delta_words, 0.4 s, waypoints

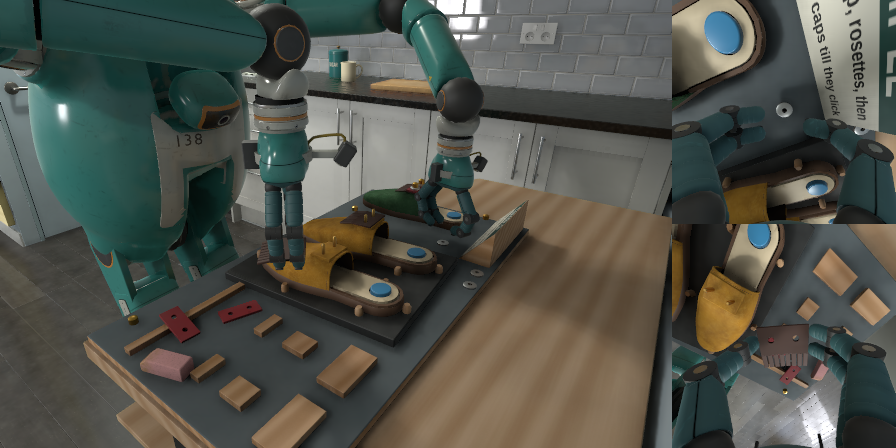R -58 253 477, 2 100 0, 2 0 -100, 54, tips 0 -36 146, 12 35 147, -12 35 146. L 201 350 714, -1 100 -1, 48 0 -88, 37, tips 0 28 130, 12 -26 130, -12 -26 130. Base. Camera 1192, 0 43 90, 100 0 0

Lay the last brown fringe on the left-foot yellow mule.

R right 27 up 14 away 65 tipaway 1 cw 29 close 2t500502500i500499500m500498499 L down 1 cw 1 open 1t500500500i500500500m500501500 B500500500
